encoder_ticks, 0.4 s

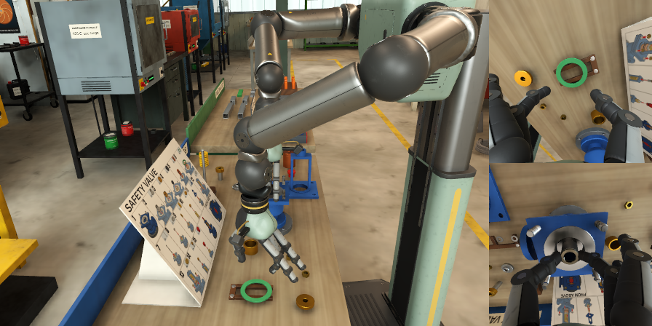R joints 93 -3 -114 90 -65 2 102, 454 74 923, 2 1 -100, 17 99 2, 22, tips 0 -22 144, 23 79 145, 0 18 146, -23 77 145. L joints 90 51 -119 90 -61 0 -87, 522 363 873, -1 0 -100, 81 -58 0, 64, tips 0 42 145, 23 -103 129, 0 -40 146, -23 -101 130. Torso joints 827. Base. Camera 586 1058 1434, -6 -91 -40, -100 8 -4
3105,2017,755,3070,1303,2066,3211,22,0,-22,144,23,79,145,0,18,146,-23,77,145,3069,2629,690,3067,1359,2052,1057,64,0,42,145,23,-103,129,0,-40,146,-23,-101,130,827,0,0,2048

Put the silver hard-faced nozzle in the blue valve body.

3096,2014,750,3061,1308,2061,3207,8,0,-6,138,23,79,145,0,-7,135,-23,78,145,3069,2629,690,3066,1359,2052,1057,64,0,41,145,23,-103,129,0,-39,146,-23,-103,129,827,0,0,2048
